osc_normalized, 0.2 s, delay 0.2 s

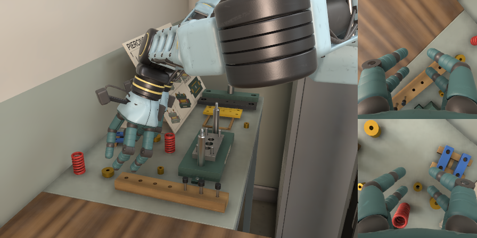R 510 97 872, 32 25 -91, 61 -79 0, 36, tips 19 -26 131, 19 26 131, -19 26 131, -19 -26 131. L 446 330 935, 28 29 -91, 71 -70 0, 29, tips 19 23 131, 19 -23 131, -19 -23 131, -19 23 131. Base. Camera 166 850 1273, 28 -87 -40, -95 -30 -1

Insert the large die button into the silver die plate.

[-0.001, -0.001, -0.022, 0.000, 0.000, 0.000, 0.76, 0.000, -0.034, 0.009, 0.000, 0.048, 0.018, 0.000, 0.048, 0.018, 0.000, -0.054, 0.018, 0.000, 0.000, 0.000, 0.000, 0.000, 0.000, 0.47, 0.000, 0.000, 0.000, 0.000, 0.000, 0.000, 0.000, 0.000, 0.000, 0.000, 0.000, 0.000, 0.000, 0.000, 0.000]
